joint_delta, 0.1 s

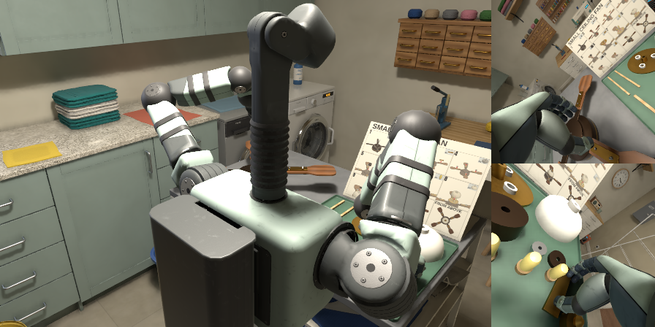R joints 128 -12 30 121 48 13 59, 453 -127 22, 1 -1 -100, 85 -52 1, 36, tips 14 15 105, 20 63 106, 5 63 105, -8 34 56. L joints 170 62 44 123 79 -9 -28, 426 331 283, 0 0 -100, -99 -17 0, 48, tips 13 -9 104, 17 -70 106, 4 -70 105, -10 -71 103. Torso joints 727. Base. Camera -378 -393 712, 63 66 -42, 72 -69 -1

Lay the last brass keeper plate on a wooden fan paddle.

R500499502515494521498506t498494500i500500500m500499500r500499500 L501500500500501500500501t500500500i501500499m500499501r500500500 B500500500
